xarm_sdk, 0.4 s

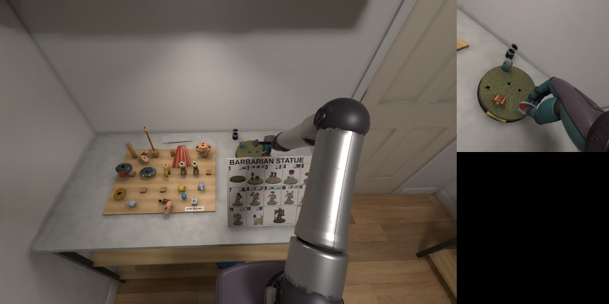R 677 -55 79, 5 3 -100, 100 1 5, 0, tips 16 38 124, 25 54 125, 6 54 125, -10 43 56, -22 42 51. Base. Camera 22 151 828, 66 -2 -75, -3 -100 0
arm.set_servo_cartesian([676.9, -55.3, 79.4, 177.2, -1.7, 90.8])
arm.set_gripper_position(2)
arm.move_thumb(15.9, 38.5, 123.8)
arm.move_index(24.6, 53.8, 125.2)
arm.move_middle(6.0, 53.6, 125.0)
arm.move_ring(-10.0, 43.1, 55.7)
arm.move_little(-22.0, 41.8, 51.0)
base.move(0.0, 0.0, 0.0)

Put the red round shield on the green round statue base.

arm.set_servo_cartesian([676.8, -54.7, 71.8, 177.2, -1.7, 90.8])
arm.set_gripper_position(3)
arm.move_thumb(17.4, 54.4, 117.8)
arm.move_index(22.6, 46.7, 122.4)
arm.move_middle(5.0, 44.7, 120.1)
arm.move_ring(-10.4, 42.5, 55.9)
arm.move_little(-21.4, 41.4, 51.1)
base.move(0.0, 0.1, 0.0)
